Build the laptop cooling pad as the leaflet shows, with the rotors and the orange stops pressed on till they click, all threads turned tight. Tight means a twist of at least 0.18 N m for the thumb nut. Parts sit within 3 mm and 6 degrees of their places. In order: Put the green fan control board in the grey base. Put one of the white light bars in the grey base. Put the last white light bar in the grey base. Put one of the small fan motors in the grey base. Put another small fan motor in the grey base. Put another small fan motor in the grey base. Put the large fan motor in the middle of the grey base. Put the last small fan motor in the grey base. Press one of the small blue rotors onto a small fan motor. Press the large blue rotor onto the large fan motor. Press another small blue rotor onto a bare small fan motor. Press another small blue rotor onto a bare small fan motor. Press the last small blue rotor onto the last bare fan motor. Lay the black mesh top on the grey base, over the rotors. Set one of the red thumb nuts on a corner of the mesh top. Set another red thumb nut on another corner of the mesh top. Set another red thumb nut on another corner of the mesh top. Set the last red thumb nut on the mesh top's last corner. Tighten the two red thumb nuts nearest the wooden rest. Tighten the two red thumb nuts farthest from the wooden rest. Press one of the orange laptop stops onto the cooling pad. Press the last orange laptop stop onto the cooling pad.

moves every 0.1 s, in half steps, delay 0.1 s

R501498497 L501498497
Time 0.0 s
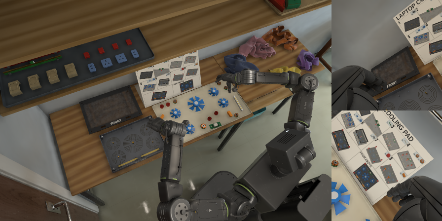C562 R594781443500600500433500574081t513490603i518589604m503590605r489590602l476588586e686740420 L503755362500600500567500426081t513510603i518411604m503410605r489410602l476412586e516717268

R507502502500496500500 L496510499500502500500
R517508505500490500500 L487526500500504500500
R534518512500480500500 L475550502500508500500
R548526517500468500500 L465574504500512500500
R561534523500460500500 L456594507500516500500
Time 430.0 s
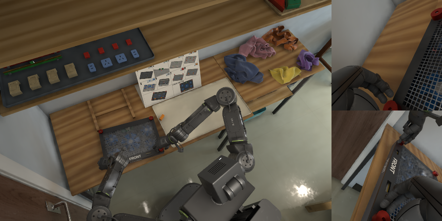C562 R506825361501600501402501479036t512515604i520563605m505564606r492534555l482532550e585744400 L433825338501600501599499489035t513484604i520437606m506437606r492466555l482467550e446753262

hold
R499498498
hold
hold
hold
hold
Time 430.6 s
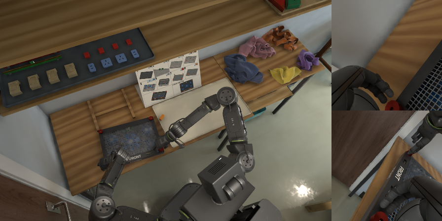C562 R506824362500600499406500467036t512515604i520563605m505564606r492534555l482532550e585743400 L432824338500600500600500507035t513484604i520437606m506437606r492466555l482467550e448748271

L499500498
L499502498
hold
L499500498
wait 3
R501502497t500503500i500497500m500495499 L502502499t500497500i500504500m500504500e503496509
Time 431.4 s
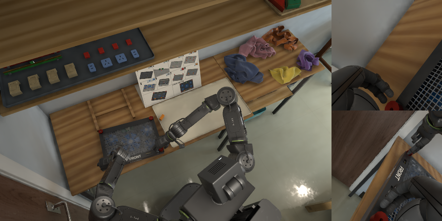C562 R506824362500600499405500467036t512515604i520563605m505564606r492534555l482532550e585743400 L432824338500600500600500507035t513484604i520437606m506437606r492466555l482467550e448748271

R503506497502504499500t500505500i500495500m500494499e504522505 L504504499500504500500t500495500i500506500m500506500e503492508
R503506497502514499500i500495500m500494500e510538511 L504504499500514500500i500506500m500506500e504488499
R504504499502526499500t500504500i500495500m500495500 L503502497500530500500t500496500i500505500m500505500
R502502499502550499500t500504500i500496500 L501500497501562502500t500496500
R501500497500570500500t500504500m500499500 L503500497500592500500t500496499i499503499m500503499e482520419
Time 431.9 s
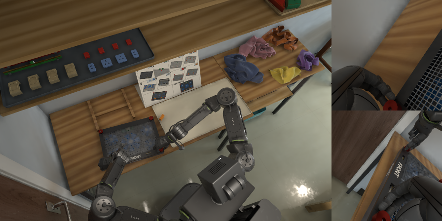C562 R506825361501600500403501476024t513521604i520557605m505557606r492534555l482532550e586748401 L432825338500600500600500496023t513479604i520444606m506444606r492466555l482467550e448746270

R499498498501584502500t500504499m500497499 L504500499500614500500t501488497i499507498m499507497r500500498l500500498e480542395
R500496500501590504500t502516495i499492497m499490496r500500499l500501499 L503498497502622499500t501481493i498511496m499511495
R500496500501592504500t504527489i498486495m499485493r500500497l501500498e446524491 L501498497502624499500m500512495r500500497l500500498e494532409
R500498500501592502500t503526489m499485493l501500498e426500483 L501498497502624499500t500482494i498511497m500513495l500500498e499524430
R499496498500586500500i498487496m500485494l501500498e412472472 L501496497502620499500t500482494r500500498
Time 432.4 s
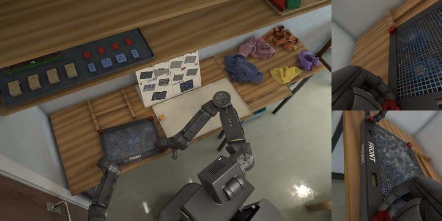C562 R506825361500600500407500537017t513525604i520553604m505555605r492534553l482533548e583757402 L433826338501600498565498424017t514475603i520446605m505445605r492466553l482467548e445752252

R501496497502582499500t503523491i498489497r500500498l500500498e409454464 L499496498504612501500m500512495r500500498l501499498e497526473
R501496497502580499500t503521492i498490497m499487495r500500498l500500498e406442455 L497496499504608501500t499485495i499509497m500510496r500500498
R501498497502580499500t503516495i498493498m499490496r500500498l500500498e400424438 L497496499504608499500t499488496i499507498m500508497r500500498l500500498
R502498499502584499500t503509498i499496499m499493498r500500498l500500498e402414426 L499496498504614499500t498492498i500505499m500506498r500500498l500500498
R503498501502586499500t502505499i499497499m500494498r499500498e407416416 L502496499503620497500t497494499i499504499m500505499r500500498
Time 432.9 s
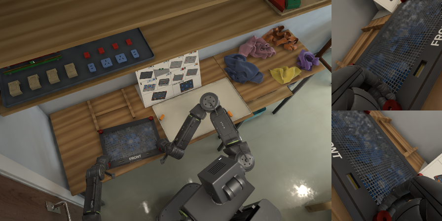C562 R506825361500600499445500583017t512525604i520553605m505556605r492534550l482533545e564748394 L432826338499600498488498401017t515476604i520446605m505445605r492466550l482466545e445758246

R503498501501590497500t501504499i499498499m500495498l500501499e417430415 L503496501503624497500t496495499r500499498
R503498501501592497500t500503500i499499500m500496499r500501499e429448419 L503498501503626497500t496497499i499504499m500504499l500499499
R502496499501578497500t500504499i500498500r500501500l500501500e448466436 L504498501503608497500t496498499i500503499r500499500l500499500
R504496499502550499500t501509498i500496499m499494498r500501500 L504496501501570497500t497500499m500503498r500499501l500500501
Rr500501499l500501500 Lm500503499r500500502l500501502
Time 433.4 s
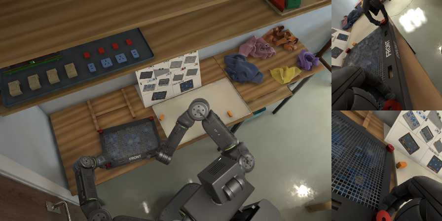C562 R505825361500600500504500600019t512523604i520554606m506556606r492535549l482534544e548734378 L432826338500600501417500444019t513477604i520445605m505444606r492465548l482465543e445767261

R504498499t501504499i499498499m500495498 Lt498495499m500504498
Rm500496499r500501500 Lt499490498i499505499m500506498
Rt500503499r500500501l500500501 Lt500486496i499507498m500508497r499499499l500499499
Rt500506498i500497499m500495498 Lr499499498
Rt500508498i500496499m500494498 Lt500489497l500499498
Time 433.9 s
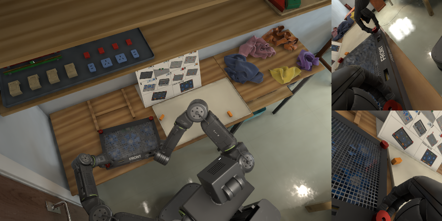C562 R505825361500600500509500600019t513523604i520555605m505556606r492536549l482535544e546733376 L432826338500600500413500451018t512477604i521446605m505445605r492465549l482466545e446767266

Rt501511497i499494499m500492497r500500499l500500499 L504496501t500491498i499505499m500507498r500499498
Rt500509498i499495499m499493498 L506494500m500506498
Rt500508498r500501498 Lt500492498i499504499m500505498
Rl500500499 Lt499494499i499502500m500504499
Ri499496499 L504496501t499496499i499501500m500503499r500501501l501500501
Lr500501502l501501502
Rt500506499i499497499m500494498 Lm500502499r500501503
Rt500505499m500496498 Lt500497499
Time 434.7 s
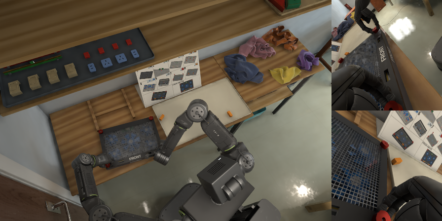C562 R505825361500600500509499600018t513524604i520554605m505555606r492536547l481535543e546733376 L432825338500600500413500451020t512479604i520446606m506446606r492465549l482466544e446767266

R504498499500498500500t500502500i500499500m500498500e498494494 L504496501500498500500t500499500i500501500m500501500r500500499
R504496499500496500500t500500499i500501500m500501500e499486490 L504494499500496500500t500501500i500499500m500499500l500499499
R504494499500486500500t500499500i500501500m500501500e498474484 L504492499500486500500i500498500
R503494501500474500500t500498500i500502500m500502500 L502492499500472500500t500501500i500497500m500498500
R503494501500452500500t500498500i500502500m500502500 L502494499500442500500t500502500i500497500m500497500
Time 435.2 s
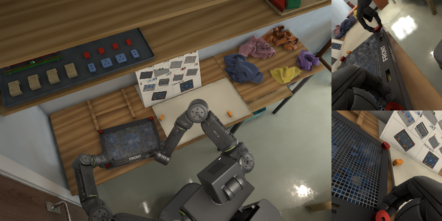C562 R506825361501600500504500600022t513522604i520556606m505557606r492536547l481535543e546731374 L432825338500600500415500447023t512480605i520445606m506445606r492465548l482465544e446767265

R503496501500432500500t500495500i500505500m500506500r500500501l500500501 L502496499501410502500t500505500i500494500m500493500e493478420
R504498499498418501500t500494500i500506500m500506499r500498503l500500502e546498541 L502498499501388502500i500493500m500493500r500500502l500501501
R504498499498412501500m500504499r500497504l500499502e560520562 L504496499500378500500t500502500r500502503l501502503
R504498499498414501500t500498500r500499504l501498504 L504496499502382499500r500501505
R503498501501418502500r500500503l501499503e564518556 L506496500504388499500l500502503e505452465
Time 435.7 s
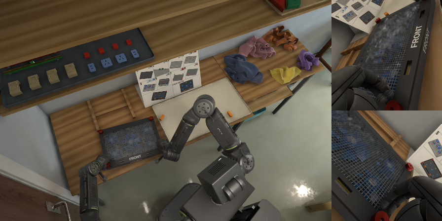C562 R506824361501600500454500589035t513516604i520563606m505563605r492534550l481534545e553729379 L432825338499600498470498405035t512485605i520437606m506437606r492466551l482467546e445761251

R502500499501422502500r500500502l500500503e568526557 L506498500504394501500r500499503l500500501e504476475
R504500499501422502500r500500502l500500502e579542563 L506498500502394499500r500500502l500500501
R504500499498420501500e589552566 L503496501503390501500l500500501e498508507
R503498501498416501500r500500502e593556561 L501494504503384501500
R503498503498414501500l501500501e592556552 L501494504503378503500r500500501l500500501
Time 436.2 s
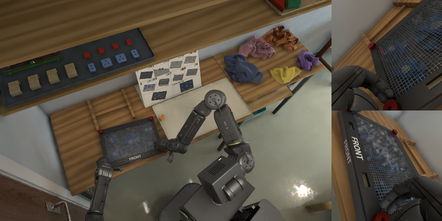C562 R506824361501600501412501547035t513516604i520563606m505564605r492534554l482533549e568735392 L433825337501600498547498412035t512484605i520437606m506437606r492466555l482468548e445756246

R503498503499412503500e582548539 L501496502501374504500l500500501e501498576
R503500503499410503500e564532524 L501496502501374504500e503486599
R503500501499408503500e540508511 L502500499499374503500l500500501e514460618
R501498502499418503500e515490499 L502498499499386503500e523446621
R498496501499446503500 L501496497497422503500
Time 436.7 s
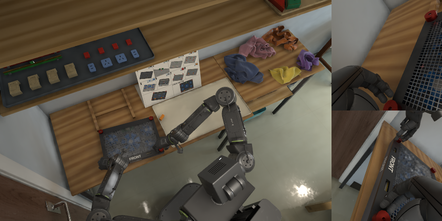C562 R506825361501600501401501483035t513516604i520563606m505564605r492534555l482533550e583743399 L433825338501600501598499482035t512484605i520437606m506437606r492466556l482468550e445754260

hold
hold
R499498498 L501498497498496501500
hold
Ri500498500m500499500 Lt500499500i500503500m499502500
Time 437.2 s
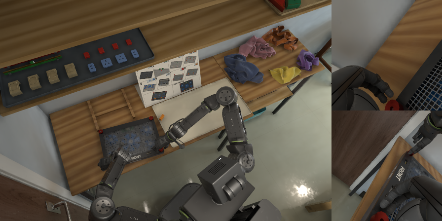C562 R506824361500600501406500467035t513516604i520563606m505564605r492534555l482533550e584740399 L433824338500600500600500508035t512484605i520437606m506437606r492466556l482468550e448749270

R501502497498502501500t500504500i500494500m500495500e503512503 L500502500t500495500i500507500m499506500e500496506
R501504497498504501500e507522508 L497506499499504498500t500495500e503492508
R501504497498512501500t500504500i500494500m500495500e513538512 L497506499499512498500t500495500i500506500m500506500e503492501
R502504499500522500500t500504500m500495500 L499504498500524500500t500495500
R502502499500542500500 L501502497500550500500t501495499i499505499m500503499
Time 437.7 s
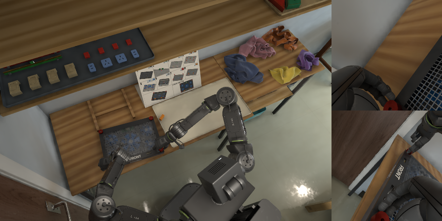C562 R506825361500600500404500470025t513520604i520556606m505558605r492534555l482533550e585743400 L432825338500600500600500504023t512479605i520444606m505443606r492466556l482468550e448748271

R502500499500566500500t500503500 L503500497500584500500t502485495i499509497m500508496r500500498l501499498
R502498499500582500500t501509498i499493498m500496498 L503498497500608500500t501486496e483522404
R500498500501590502500t502523492i498486495m500489495r500500498l500500498 L503498497500620500500t500486496i499509497m500508497r500500497e485540395
R500498500501592502500t504530486i497482493m499484492e454530495 L501498497502624499500t499484495i498510497m500509497l500500498
R500496500501592502500t503525490i498486495m499486494r500500498e437514488 L501498496502626499500i498509497r500500498e497530425
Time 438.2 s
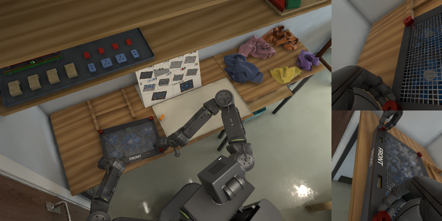C562 R506825361501600499402501521017t512524604i520553605m506555605r492534554l482533549e585754402 L433826338500600498581499442017t514476604i520447605m505445605r492466553l482467548e446750257

R500496500501588502500t503523492m499487495r500500498l501500498e423494478 L501498496502622499500t499486496i499508498m500508498r500500498l500500498e500522445
R499496498503582501500t502519493i498489496m500489496r500500498e414472471 L499498496504614501500t498488496i499507498m500506498r500500498l501499498
R501498497502578499500t502514496i498492498m500492498r500500498l500500498e410452461 L497498497504608501500t498490497m500506498r500500498
R501498497502578499500t502510497i499495498m500495498r500500498l500500498e402426445 L497496499504606501500t498492498i499506499m500505499r500500498l500500498
R502498499502580499500t502506499i499496499m500496499r500500498e402412431 L498496501504608499500t497494499i499505499r500500498l500500498
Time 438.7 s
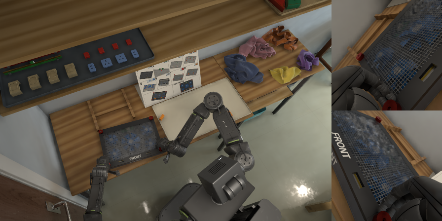C562 R506825361499600499433500574017t512524604i520553605m505555605r492534551l483533546e570753398 L433826338499600498509498400018t514476604i520446605m505445605r492466550l483466545e445755246

R502498499502584499500t502503499i499496499r500500498l500501498e403410417 L498498501504616499500m500504499r500499498
R503498501501588497500t501502500i499497500m500497499r499501499l500501499e413422414 L500498500503622497500t496496499i499504499m500503499l500499499
R503498501501590497500l500501500e424440416 L502498499503624497500t496497499i500503499r499499500l500499501
R502498499501586497500l500500501e437454422 L503498501501620497500t497499499m500502499r499499501l500500502
R504498499500562500500t501503499r500500501e459470444 L504496501501586497500i500503499r500500502
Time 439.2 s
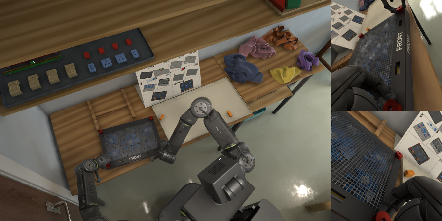C562 R505825362499600500489500599019t513522604i520553606m505555605r491535549l482534544e551736382 L432826338499600500431499428019t513477604i521445606m505444606r492465548l482465544e445765256

Rt501502499i500498499m500498499r500500502l500500502 L504496501t499500499i499503499r500500503l500501502
R504498499500512500500t500501500r500500502 Lt499496499i499504499m500503499l500501502
Rt500502500r500500502 L504496499500504500500t500491498i499506498m500505498r500500501l500500501
Rt500506499i499495499m500495499r500500501 Lt500487497i499508498m500506498r500500498l500499499
Rt501510497i499494498m500493497r500500499l500500499
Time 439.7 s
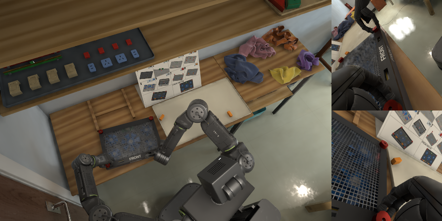C562 R505825362499600501510499599020t513522604i520553606m505556605r491535552l482534546e546732375 L432826338500600500413500450019t513477604i521446605m506445605r492465551l482466546e446767265

R504498499500498500500t500505499i499497499m500497499 Lt500494499i499504499m500503499r500500499l500500499
R504496499500496500500t500499500i500501500m500501500r500500499l500500501e497494492 L504496501500498500500t500501500i500499500m499500500r500500501l500501501
R504494499500490500500t500498500i500502500r500500501l500500501e501486491 L504494501500490500500t500502500m500499500
R504494499500480500500t500497500i500502500m500502500r500500501e507482495 L504492499500480500500t500502500i500498500m500498500r500500501
R502494499500462500500t500497500i500502500m500502500 L502494499501456502500t500502500i500497500m500497500r500500501
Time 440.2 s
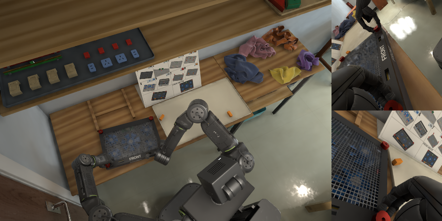C562 R506825361500600501507499600022t513522604i521555606m505557606r492535551l481534547e546731374 L432825338500600500415500448022t512479604i521445606m505444605r492465551l481466546e446767265

R502494499500438500500t500496500i500502500m500503500 L502496499499422503500t500502500i500497500m500497500e493482432
R503496501500422500500t500494500i500508500m500506500r500500501l501500501 L502498499500394500500t500505500i500493500m500494500r500500502l500500501
R504498501500412500500t500496501i500507500r500500502l500500501e553502549 L504496499500380500500t500504500i499494500l501501502
R504500499500412500500m500503500l500500501e562518563 L504496499502380499500l501501502e503452435
R504500499498416501500r500500502l500500501e567524565 L504496501504386501500r500500502l501501502
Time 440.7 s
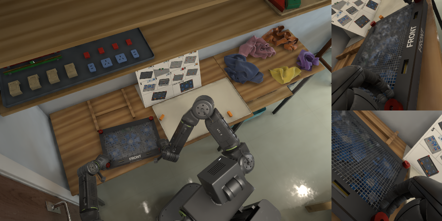C562 R505824361500600501459500591035t513515605i521563606m505563606r492535553l482534548e551727378 L432825337499600498463498407034t512483604i520437606m505437605r492465553l482467548e445763251

R503498501499420503500e572532566 L506498500504392499500e507456478
R503498501499422503500i499500500l500500501e581542569 L506498500504394499500l500500501e502484487
R504500499501422502500r500500501e588554569 L504496501502392499500r500501501
R503500501501420502500e592560563 L503496503503386501500
R503500501498414501500r500499501e596558556 L501494504503380503500
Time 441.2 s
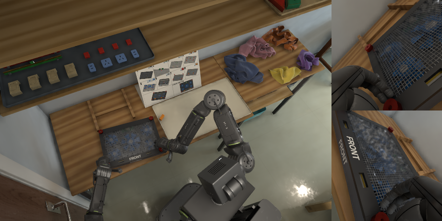C562 R506824361500600500415500552036t513515605i520564606m505563606r492534555l481534549e567734391 L432825337501600498541498409035t512484604i520437606m505437605r492466555l482468550e445755245

R503498503498412501500e587552542 L499496503501376504500
R503498501498410501500l501499501e572538530 L499496503501374504500e501498587
R503498501499410503500e548518515 L503498501499374503500e510474607
R503500501499410503500e522494503 L502498499499376503500e523446626
R499498503499434503500e505484496 L502498499497406503500e524448604
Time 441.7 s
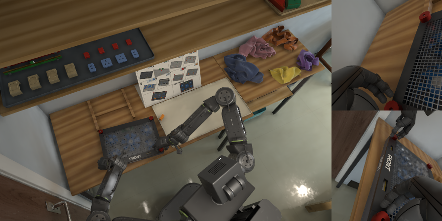C562 R506825361501600500401501489036t513515605i520564606m505563606r492534556l482533550e583743399 L432825338501600500597499475035t512484604i520437606m505437605r492466555l482468550e445755258

R496496501497464503500 L501496497497446503500
R497496499499486503500
hold
R501498497500500500500
hold
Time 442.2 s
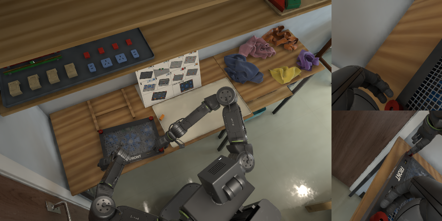C562 R506824361500600500406500466036t513515605i520564606m505563606r492534556l482533550e584741399 L432825338500600500600500508035t512484604i520437606m505437605r492466555l482468550e448748271

hold
hold
hold
L499500498
hold
hold
L499498498
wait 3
R503504497500502500500t500507500i500495500m500495500 L504502499502502499500t500496500i500505500m500505500e502496506
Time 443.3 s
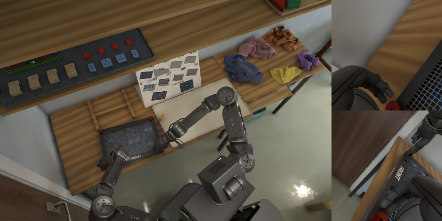C562 R506824362500600499406500467036t513515605i520564606m505563606r492534556l482533550e584741399 L432825338500600499600500508035t512484604i520437606m505437605r492466555l482468550e448748271

R503506497500506500500i500494500m500494500e505526509 L504504501502504499500i500506500e504492505
R503506497502514499500t500507500i500494500m500494500e513542512 L504502501502514499500t500496500i500506500m500505500e501490496
R502504499502530499500t500503499i500498499m500499499 L504500499500524500500t500496500i500505500m500505500
R502502499502562499500t501512496i500495498m500495498r500500499l500500499 L503498497501534502500
R499500498500594500500t501518494i499492498m500493497r500500497l500500498 L503498497501538502500t500496501m500501500
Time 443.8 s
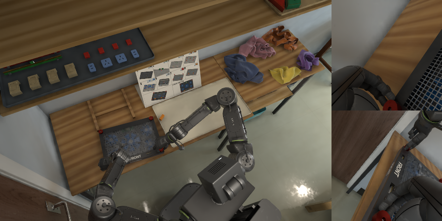C562 R506826361501600500403501478022t513522605i519557605m505557605r492534556l482533550e586747401 L432825338500600500600500498023t513479604i520444606m505443606r492466555l482468550e448747270

R499498498501616502500t503525490i499488497m500488496e462558501 L501500497500538500500t501493498i499506498m500505498
R497496499501626504500t506535482i498482494m499482492l501500498e426526488 L501500497500538500500t502484495i499511497m500509496r500500498l501499498
R497496499501628504500t506534483i498483494m499483492r500500498l501501498e389480467 L502500499500538500500t501484494m500510496
R497496499503630501500t505532485i497485494m499484493r500500498e366438445 L502498499500538500500i499511497r500500497l501500498e490516459
R499496498503628501500t505527488i498487496m500488495r500500498l500500498e352402416 L502498499500538500500i498510497l500500498e491528456
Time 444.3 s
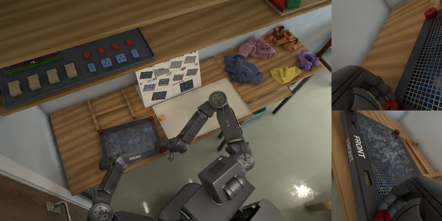C562 R506826361501600499419501558017t511525604i520554605m505555604r492533552l482534547e577755400 L432826338500600500596500471018t514475604i521446605m506445605r492466553l483467548e447747264

R500496500504628499500t505521492i498491497m500491496r500500498l500500498e356390391 L501498497502538499500t500487496i498509497m499509497r500500498l500500498
R501496502504628499500t506516495i499494498m500493498r500500498e374398381 L501498497502538499500t500488497i498508498m499508498r500500498l500500498e492524460
R503496501504624499500t505511497i499495499m499495499r500500498l500500498e398418383 L501498497500536500500t500490497i499507498m500506498r500500498l500500498e496524463
R503496501504588499500t504508498i499496499m500496499r500501498l500501498e434448415 L502498499500526500500t500491498i499506499r500500498
R503496501502548499500t502508498i499496499m500497499 L502498499t499493499i499505499m500504499r500500498l500499498
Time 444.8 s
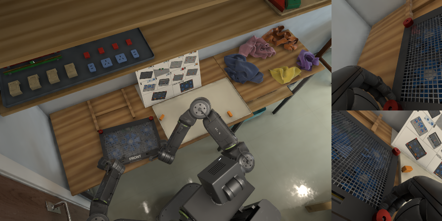C562 R506826361500600499497501600019t513524604i520556605m505556605r492533549l482534544e550735381 L432826338500600500584500446018t514476604i520446606m505445605r492466550l482467545e445752255

Lt498495499i499504499m500503499r500499498l500499499
Rt502513497i499494499m500495498r500501499 Lt498496499i499503499m500502500r500499499l500499500
R502498499t502517495i499492498m500493497 Lt498498499r500499501
Li500502499m500501499l500500502
Rt501509498i500496499m500497499 Lt499499500i500501500m500501500l500500501
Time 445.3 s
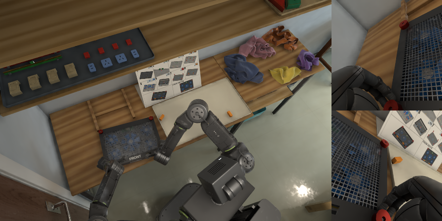C562 R506826361500600500510500600019t513524604i520556605m505556605r492535547l482535543e546732375 L432826338500600500582500443020t513477604i520446606m505445606r492465549l482466544e445753254

R503496501500498500500t500499500i500500499m500500501e497490491 L504498499500502500500t500499500i500501500m500501500r500500499l500500499
R503494501500490500500t500498500i500501500m500501500e500484489 L504496499500510500500t500501500i500499500m500499500l500500499
R502494499500480500500t500498500i500502500m500502500 L502494499500520500500t500502500i500499500m500498500
R502494499500454500500t501498499i500503500m500503499 L502492499500536500500t500502500i500498500m500498500
R502494499501422502500t501498500i500503500m500503500 L502494499500550500500t500503500i500497500m500497500
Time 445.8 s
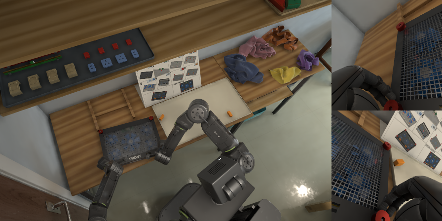C562 R506825361500600500502500600023t513522605i520558605m505558605r492535547l482535543e546730374 L432825338500600500578500437023t513479604i520444606m505443606r492465548l482466544e445753253

R504498499500394500500t500494500i500505500m500505500r500498502l500500502e560500555 L504496499500562500500t500506500i499492500m500494500r500500502l501501502
R504498499500378500500r500499505l500499503e578510572 L504498499500568500500t500505500i499494499r500502503l501501503e500512470
R504500499500372500500t499496500r500500504l500498505e603536595 L503496501500570500500m500497499r500501505
R504498499499372503500r500500503e625562604 L500498500502570499500
R504498499499372503500l500500502e639584602 L500498500502570499500t499500500r500499503l500500501
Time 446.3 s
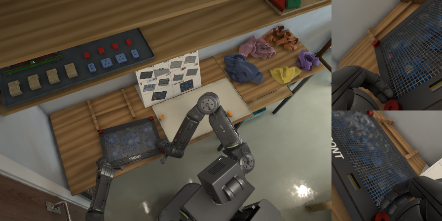C562 R505825361501600500430501571035t513516604i520563605m505563605r492534552l482533547e558730384 L432825337501600499541499409035t513484604i519437605m505437605r492467553l482467547e445753247

R505498502499372503500r500500502l500500501e637586583 L500498500503570501500r500500502l500500501
R506500504499374503500r500500502l500500501e612568554 L503496501503570501500l500500501
R506500504499378503500l500500501e578536530 L502498499503568501500l500500501
R501498502498396505500r500500502l501500502e534500507 L502498499502558499500l500500501
R496494501498434505500 L502498499502538499500l500500502
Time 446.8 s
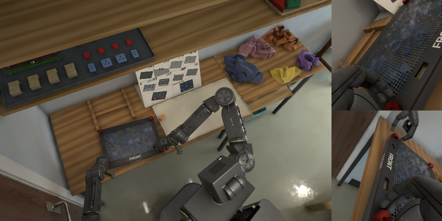C562 R507825361503600501401503487035t513515604i520563605m505563605r492534554l482533549e583744399 L432825338500600500492500400035t512484604i519437605m505437605r492467555l482467548e445757246

R494494502498468505500
hold
hold
hold
R503504497500504500500t500502500i500499500m500498500e504516505 L501502497498504501500t500498500i500501500m500501500
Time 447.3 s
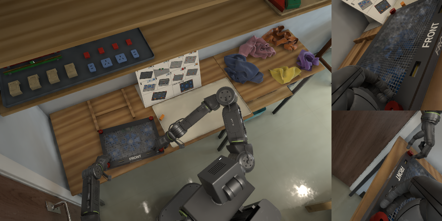C562 R506824361500600500406500466035t513515604i520563605m505563605r492534555l482533550e584741399 L432825338500600500480500402035t512484604i519437605m505437605r492467555l482467550e445759247

R505506496500508500500t500505500i500496500m500495500e510530509 L501504497498508501500t500495500i500504500m500504500
R506506498500516500500e517542513 L503504497500516500500
R502502499500530500500t500505500i500496500m500495500 L506500498500524500500t500495500i500504500m500504500
R503502501500562500500t500504500i500496500m500495500 L506500498500532500500t500496500i500504500m500504500
R500500500500594500500t500504500i500496500 L502498499500536500500t500496500m500504500
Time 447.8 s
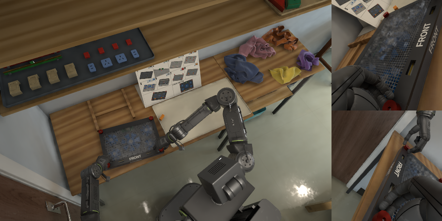C562 R506826361501600500402501478024t513521604i520558605m505558605r492534555l482533550e586747401 L432825337500600500470500405025t512479604i519441605m505441605r492467555l482467550e445761248

R501498502501618502500t500508498i499497499m500495498r500500499l500500499e462560501 L502498499500538500500t500501500i500499500m500499500
R500498500501626504500t502521492i499491497m499488495r500500498l500500498e426530488 L502498499500538500500t501486496i500505499m500506498r500499499l500500499
R499496498501628504500t504531485i498485494m499484492r500500497e392482470 L504498499500536500500t503471488i499513496m499514494r500500498l500500498
R499496498503628501500t504529487m499486494l500500498e364438446 L502498499500536500500t505462479i498519493m499520491r500500497l501500498
R499496498503628501500t505529487i498485495m499485494r500500498l501500498e349398413 L502498499500536500500t504465482i498515495m499518492l501500498
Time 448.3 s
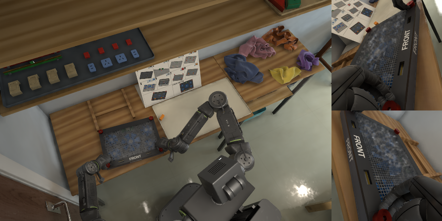C562 R506826361500600499419501559017t511525603i520555604m505556605r492534553l482533548e577755400 L432826337500600500445500416016t513474604i520447604m505444605r492466554l482467549e445764252

R500496500504628499500t506528488r500500498e357384393 L503498501501538502500t503468484i498514495m500517493r500500498l501500498
R501496502504630499500t506524490i498487496m500487495r500500498l500500498e373396379 L504498501501538502500t501472487i498512496m500514494r500500498l500500498
R503494501504624499500t505520492i498490497m501489496r500500498l500500498e398418383 L504498501500536500500t499478491i499509497m501511496r500500498l500500498
R503494501504588499500t504517494i499492498m501492497r499500498e434448415 L504498501500524500500t498484494i499505498m500508497r500500498l500500498
R503496501502548499500t503514496i499493499m501494498r499500498l500500498 Lt497489496i500503499m501505498r500500498
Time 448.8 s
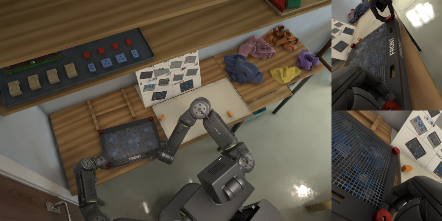C562 R506826361500600499497501600018t513525604i519556605m505555605r492534550l482533545e550735381 L432826337500600500425500434016t515474604i520447604m505445605r492467550l482467546e445766259

R503496501t502511497i499494499m500495498r500501498 Lt497492498i500501500m500504499l500499498
Rt502509498i499495499m500496499l500501499 Lt497494498i500501500m500503499r499499499
Rt501507498i500497499m500497499r500501499l500501499 Lt498490498m500505499
Rt501507498r500501499 Lt499488496i499502499m500505498r500499499l500499499
Rl500501499 Lt499484495i499504499m500507497r500499499
Rt501511497i499495498m500495498r499501500 Lr500499499
R503496503t502514496i499493498m500494497r499501500 Lt499483494i499505499m500508497
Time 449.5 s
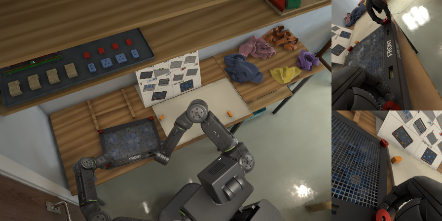C562 R506826361500600500510500599020t513524604i520556605m505556606r492535547l482535543e546732375 L432826337500600500423500436017t513475604i520446604m505444605r492465548l482465543e445766260

Rt502515495m500493497 Lt499482494m500509497r500499499
Rt502517494i499492498m499492497
Rt502518494i498491498r500501499 Lt499483494m500508497
Rt503518494i498490497m499491497 Lt499484495
Lt498486495
